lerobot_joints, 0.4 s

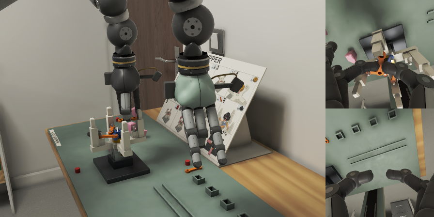R joints 123 47 -127 111 -71 16 -106, 502 -287 181, 1 0 -100, -26 -97 0, 20, tips 0 -20 129, 23 101 131, 0 18 130, -23 102 129. L joints 112 10 -115 106 -64 16 -110, 465 8 145, 0 0 -100, -41 -91 0, 2, tips 0 12 129, 23 -78 145, 0 -8 130, -23 -79 145. Torso joints 780. Base. Camera 172 -856 479, 40 86 -32, 90 -43 -4
{"right_j1.pos": 123.2, "right_j2.pos": 47.3, "right_j3.pos": -127.0, "right_j4.pos": 110.9, "right_j5.pos": -71.4, "right_j6.pos": 15.7, "right_j7.pos": -105.9, "right_grip.pos": 16, "right_thumb_x.pos": 0.0, "right_thumb_y.pos": -19.6, "right_thumb_z.pos": 129.2, "right_index_x.pos": 23.0, "right_index_y.pos": 100.9, "right_index_z.pos": 130.8, "right_middle_x.pos": 0.0, "right_middle_y.pos": 17.7, "right_middle_z.pos": 130.4, "right_ring_x.pos": -23.0, "right_ring_y.pos": 102.4, "right_ring_z.pos": 129.4, "left_j1.pos": 112.3, "left_j2.pos": 10.0, "left_j3.pos": -114.9, "left_j4.pos": 105.6, "left_j5.pos": -64.2, "left_j6.pos": 15.6, "left_j7.pos": -109.6, "left_grip.pos": 2, "left_thumb_x.pos": 0.0, "left_thumb_y.pos": 12.2, "left_thumb_z.pos": 128.7, "left_index_x.pos": 23.0, "left_index_y.pos": -78.4, "left_index_z.pos": 144.6, "left_middle_x.pos": 0.0, "left_middle_y.pos": -8.0, "left_middle_z.pos": 130.5, "left_ring_x.pos": -23.0, "left_ring_y.pos": -78.6, "left_ring_z.pos": 144.6, "t1.pos": 779.5, "forward.pos": 0.0, "left.pos": 0.0, "turn_left.pos": 0.0}

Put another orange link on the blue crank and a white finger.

{"right_j1.pos": 123.1, "right_j2.pos": 47.3, "right_j3.pos": -127.0, "right_j4.pos": 110.8, "right_j5.pos": -71.4, "right_j6.pos": 15.8, "right_j7.pos": -106.0, "right_grip.pos": 15, "right_thumb_x.pos": 0.0, "right_thumb_y.pos": -19.4, "right_thumb_z.pos": 129.2, "right_index_x.pos": 23.0, "right_index_y.pos": 103.1, "right_index_z.pos": 129.3, "right_middle_x.pos": 0.0, "right_middle_y.pos": 17.4, "right_middle_z.pos": 129.9, "right_ring_x.pos": -23.0, "right_ring_y.pos": 102.4, "right_ring_z.pos": 129.6, "left_j1.pos": 111.9, "left_j2.pos": 9.3, "left_j3.pos": -115.2, "left_j4.pos": 104.1, "left_j5.pos": -64.6, "left_j6.pos": 17.1, "left_j7.pos": -110.7, "left_grip.pos": 0, "left_thumb_x.pos": 0.0, "left_thumb_y.pos": 7.2, "left_thumb_z.pos": 125.6, "left_index_x.pos": 23.0, "left_index_y.pos": -78.1, "left_index_z.pos": 144.7, "left_middle_x.pos": 0.0, "left_middle_y.pos": -0.2, "left_middle_z.pos": 126.2, "left_ring_x.pos": -23.0, "left_ring_y.pos": -79.3, "left_ring_z.pos": 144.5, "t1.pos": 779.4, "forward.pos": 0.0, "left.pos": 0.1, "turn_left.pos": 0.0}
